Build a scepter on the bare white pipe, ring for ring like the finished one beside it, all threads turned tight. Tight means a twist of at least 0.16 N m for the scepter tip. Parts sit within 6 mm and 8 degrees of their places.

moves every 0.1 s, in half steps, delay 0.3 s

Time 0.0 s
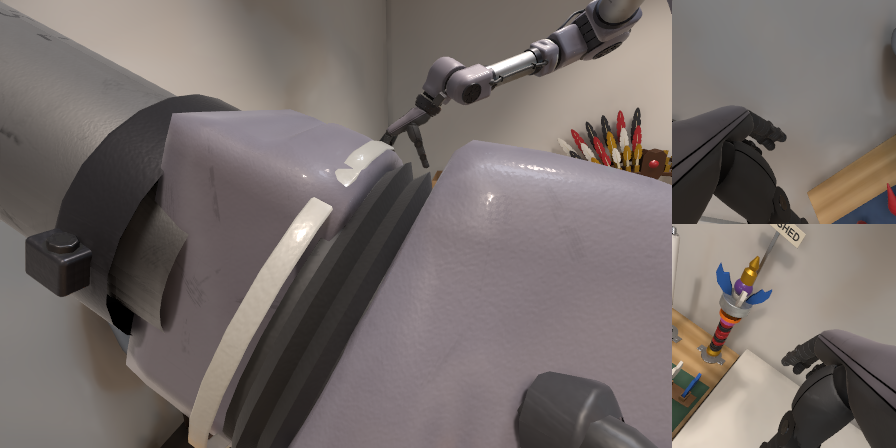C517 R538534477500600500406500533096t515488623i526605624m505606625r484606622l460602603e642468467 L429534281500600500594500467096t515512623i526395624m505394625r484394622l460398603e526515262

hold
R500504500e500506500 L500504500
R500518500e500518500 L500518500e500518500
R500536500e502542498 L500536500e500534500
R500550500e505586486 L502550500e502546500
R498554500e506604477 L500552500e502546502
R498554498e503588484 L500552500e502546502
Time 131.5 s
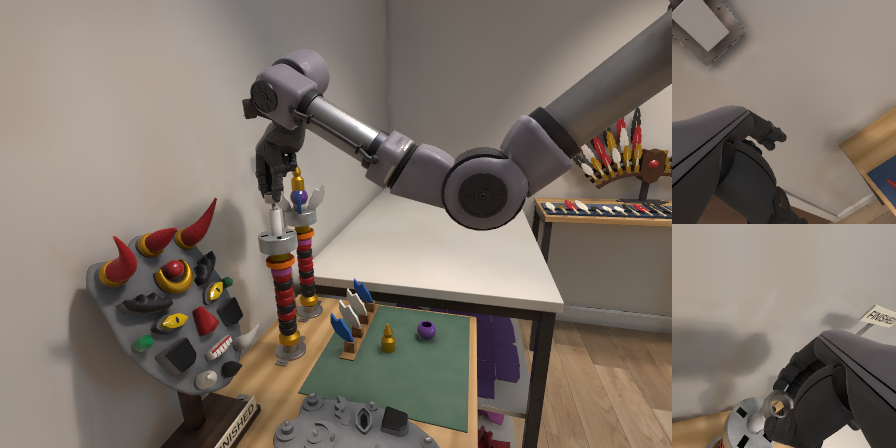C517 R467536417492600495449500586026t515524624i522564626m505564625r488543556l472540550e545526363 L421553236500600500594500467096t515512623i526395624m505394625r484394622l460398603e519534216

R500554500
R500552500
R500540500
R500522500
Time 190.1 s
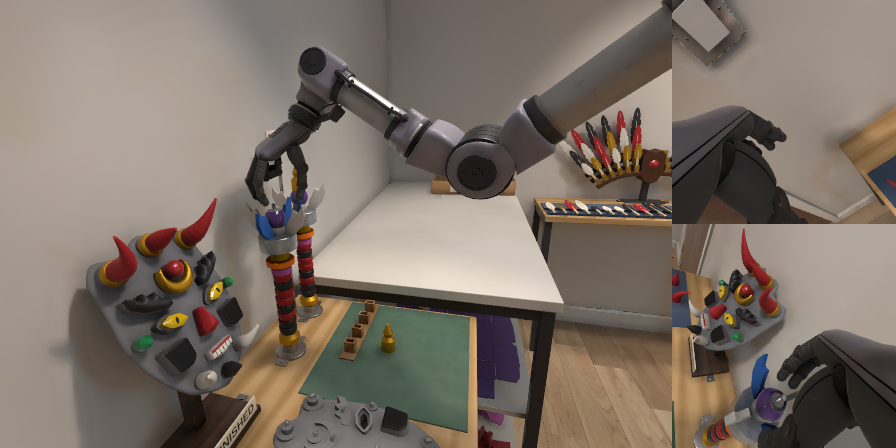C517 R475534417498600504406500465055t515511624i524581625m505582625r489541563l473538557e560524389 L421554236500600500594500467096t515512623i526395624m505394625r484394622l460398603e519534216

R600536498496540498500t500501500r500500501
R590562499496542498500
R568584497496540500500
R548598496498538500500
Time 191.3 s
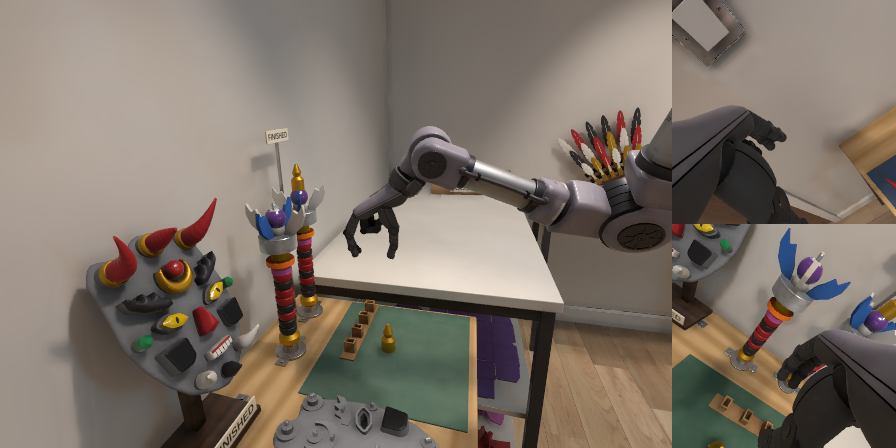C517 R515573416500600500408500539055t515512624i524582625m505582625r489540566l473538559e611546376 L421553236500600500594500467096t515512623i526395624m505394625r484394622l460398603e519534216

R513606493500514500500
R509602493500510500500
R508584493500508500500
R506560494
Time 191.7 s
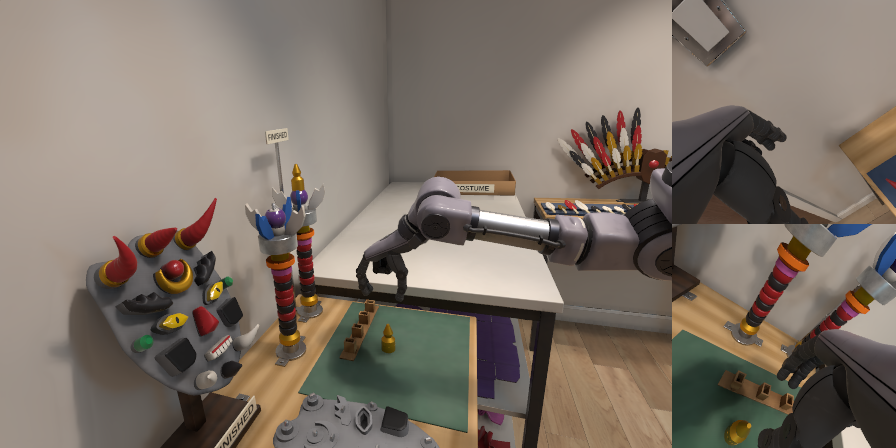C517 R519595415500600500415500553055t515512624i524582625m505582625r489540566l473538559e612550365 L421554236500600500594500467096t515512623i526395624m505394625r484394622l460398603e519534216

R502530498
hold
hold
hold
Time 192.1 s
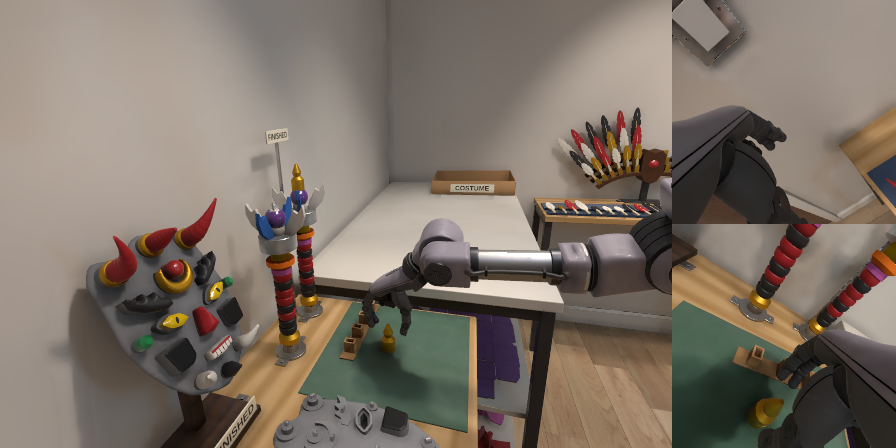C517 R521611413500600499417500556055t515512624i524582625m505582625r489540566l473538559e611551360 L421554236500600500594500467096t515512623i526395624m505394625r484394622l460398603e519534216

R500512500t500502500i500498500m500498500
R500524500t500505500i500495500m500495500
R500530498m500495500
R500530500t500504500i500495500m500495500
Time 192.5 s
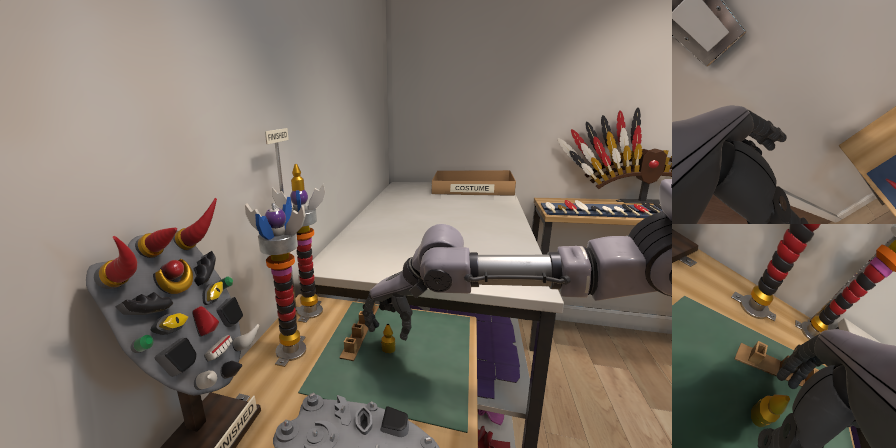C517 R521611413500600500417500556055t515512624i524582625m505582625r489540566l473538559e610551360 L421554236500600500594500467096t515512623i526395624m505394625r484394622l460398603e519534216

R500524500t500504500i500495500m500495500
R500514500t500504500i500495500m500495500
R500508500t500504500i500495500m500495500
R500502500t500504500i500495500m500495500
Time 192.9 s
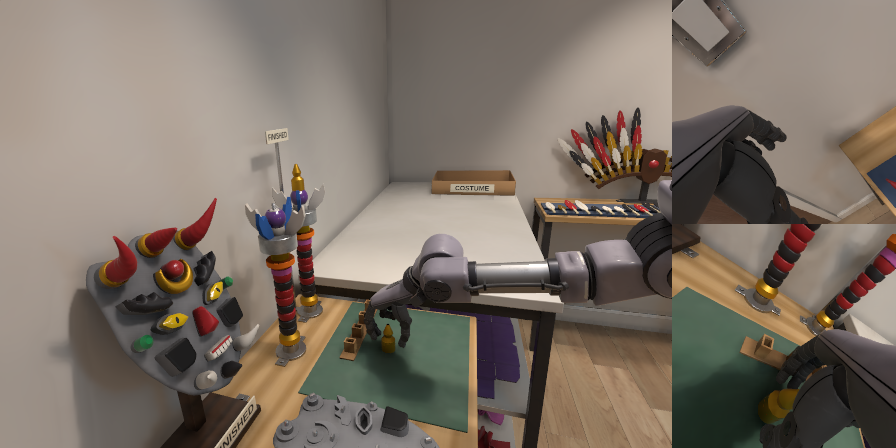C517 R521617413500600500417500556044t515517624i523576625m505576625r489540566l473538559e609551360 L421553236500600500594500467096t515512623i526395624m505394625r484394622l460398603e519534216

Rt500504500i500495500m500495500
Rt500504500i500495500m500495500
Rt499505500i500495500m500495500
Rt499505500i500495500m500495500
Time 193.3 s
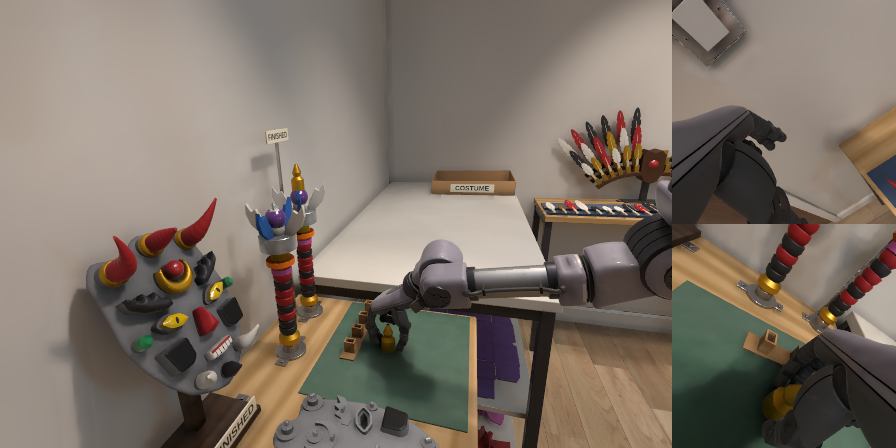C517 R520619413500600500417500556033t515522625i523570625m505569625r489540566l473538559e608551359 L421554236500600500594500467096t515512623i526395624m505394625r484394622l460398603e519534216

Rt499500500i500495500m500497500
Rt501507498i500497499m500497498r500500499
R500496500t502516496i500495498m500494497r500500497l500500497
R500474500t503523493i499493497m500492496
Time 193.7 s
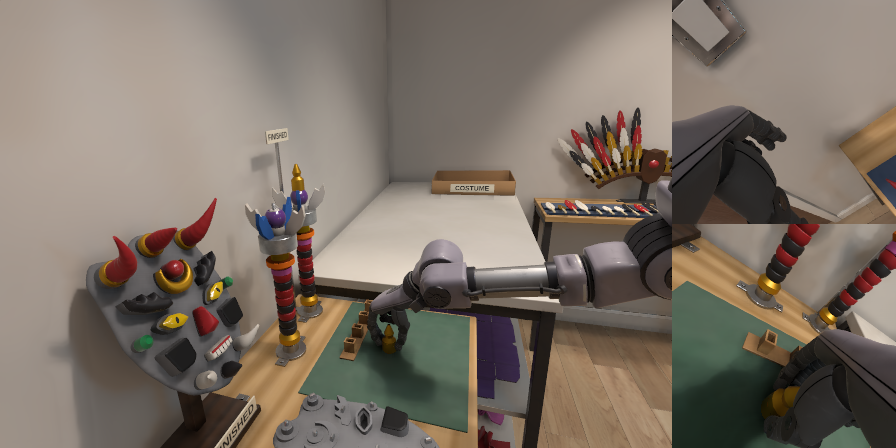C517 R520618413500600500417500556025t515525625i522565626m505565626r489540566l473538559e608551359 L421554236500600500594500467096t515512623i526395624m505394625r484394622l460398603e519534216

R500446500t502521494i499492497m500491496r500500497
R500416500i499490497m500490496r500500497l500500498
R498394500l500500498
R494382498r500500497l500500498
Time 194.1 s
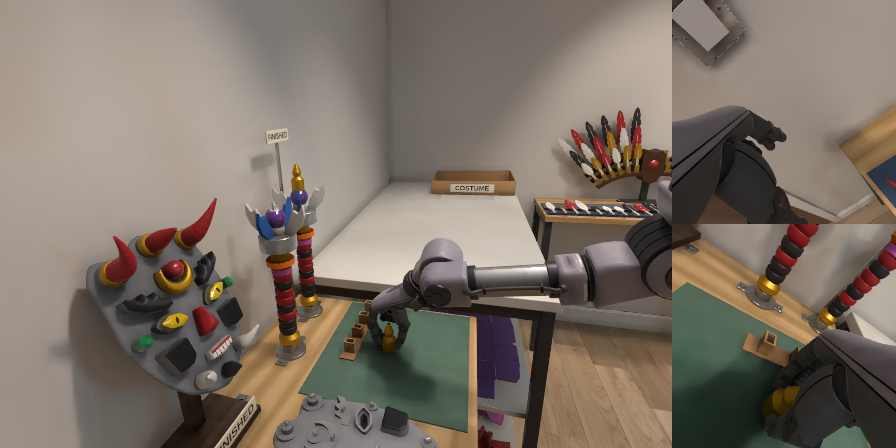C517 R521615413500600500417500556023t515527624i522565625m505565625r489540564l473538557e610551360 L421553236500600500594500467096t515512623i526395624m505394625r484394622l460398603e519534216

R490382495
R481382489r500501497l500501498
R475382486500498500500
R466384481
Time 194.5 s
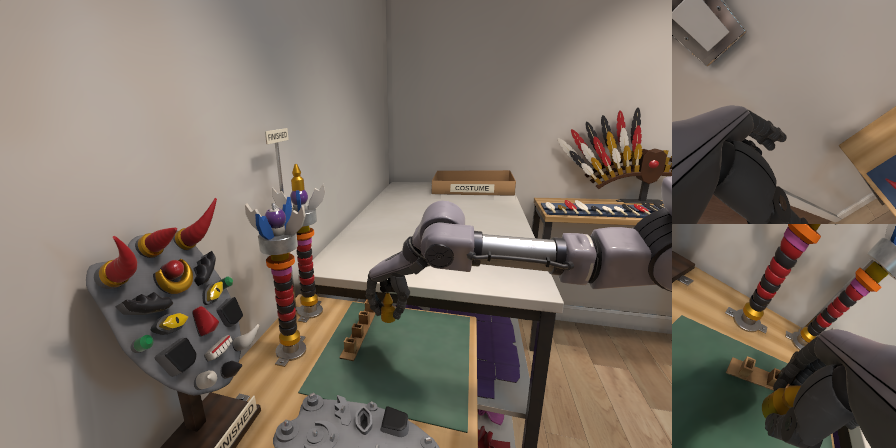C517 R520597413500600500417500556023t515527624i522564625m505564625r489540561l473538555e613550363 L421554236500600500594500467096t515512623i526395624m505394625r484394622l460398603e519534216

R460388477t503520494r500501498l500501498
R454394474
R448396472
R441400469500498498500
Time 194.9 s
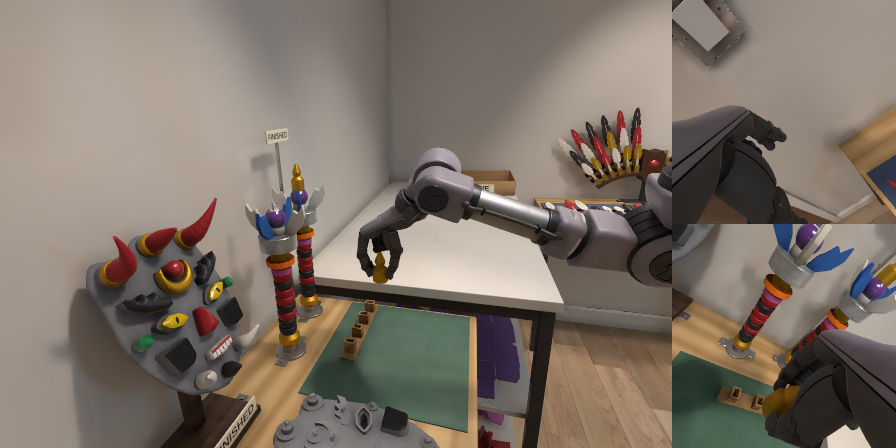C517 R516573410500600500417499556023t515527624i522564625m505564625r488541558l473539553e607550365 L421554236500600500594500467096t515512623i526395624m505394625r484394622l460398603e519534216

R434404471
R424410482
R415418497500498500500
R407436517
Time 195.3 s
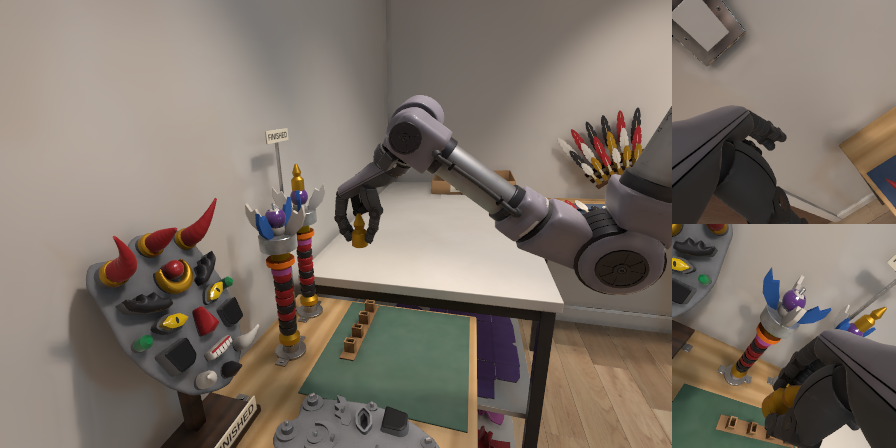C517 R504550404500600500417500555023t515527624i522564625m505564625r488542556l472540551e579547359 L421554236500600500594500467096t515512623i526395624m505394625r484394622l460398603e519534216

R400454534
R402476550500498500500
R410492559
R428502558
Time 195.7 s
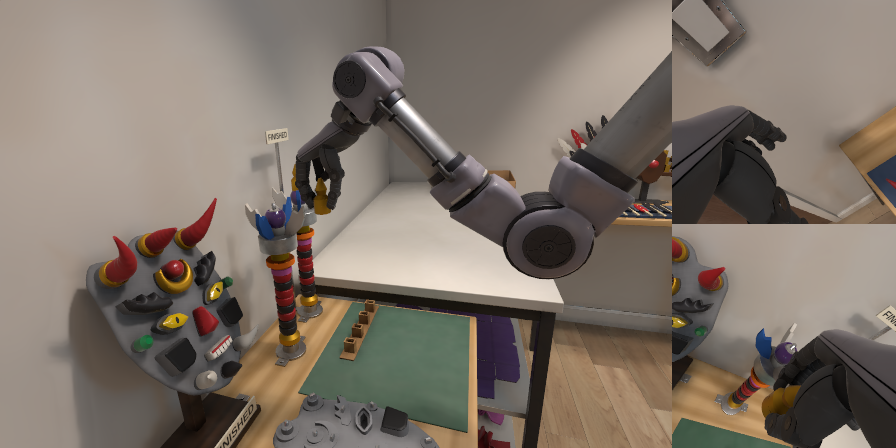C517 R489536403500600500416500554023t515527624i522564625m505564625r488542556l472540551e561539359 L421553236500600500594500467096t515512623i526395624m505394625r484394622l460398603e519534216

R449506544
R474508524
hold
hold
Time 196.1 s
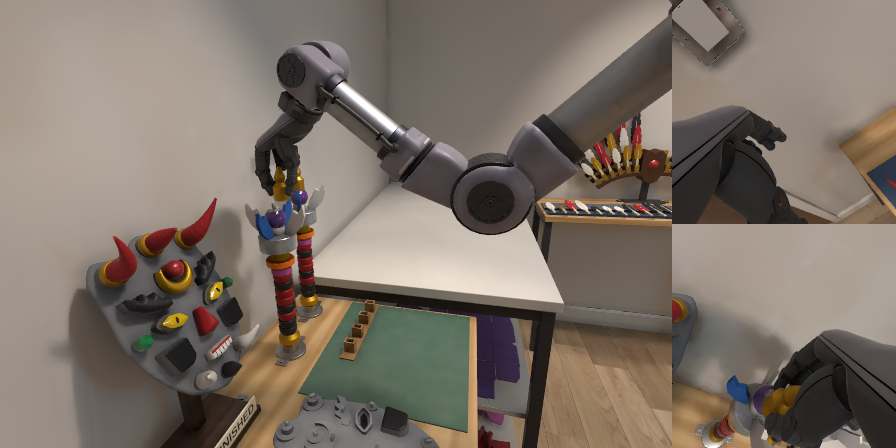C517 R469532415501600500415501553023t515527624i522564625m505564625r488542556l472540551e548526368 L421553236500600500594500467096t515512623i526395624m505394625r484394622l460398603e519534216

hold
hold
R498504500
R496508500
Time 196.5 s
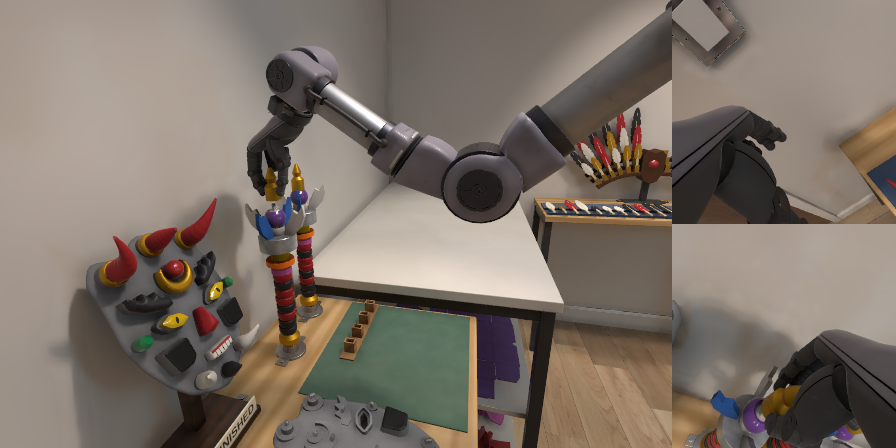C517 R467533417501600500416501554023t515527624i522564625m505564625r488542556l472540551e547525369 L421554236500600500594500467096t515512623i526395624m505394625r484394622l460398603e519534216

R496512498
R498512500
R500512500
R500512500
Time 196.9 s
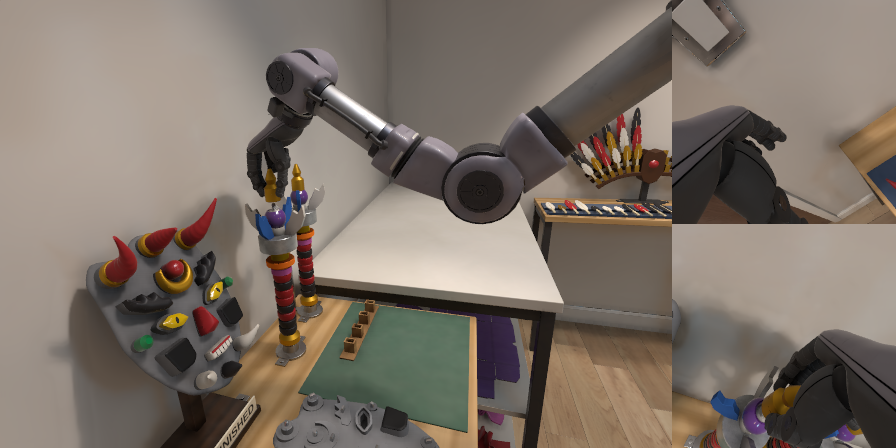C517 R467534417500600500416500554023t515527624i522564625m505564625r488542556l472540551e547525369 L421553236500600500594500467096t515512623i526395624m505394625r484394622l460398603e519534216

R500510500
R500508500
hold
hold
